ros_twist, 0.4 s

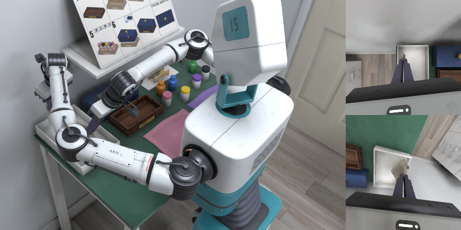R 485 191 195, 38 26 -89, -15 96 22, 5. L 669 214 195, 31 -1 -95, 10 -99 4, 4. Base. Camera -265 753 1194, 42 -58 -70, -76 -64 8

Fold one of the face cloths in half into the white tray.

right_twist: {linear: {x: 0.073, y: 0.048, z: -0.002}, angular: {x: 0.18, y: -0.03, z: -0.28}}
right_gripper: {position: 0.004}
left_twist: {linear: {x: 0.074, y: -0.012, z: 0.000}, angular: {x: 0.09, y: -0.12, z: -0.31}}
left_gripper: {position: 0.000}
cmd_vel: {linear: {x: 0.000, y: 0.000}, angular: {z: 0.000}}
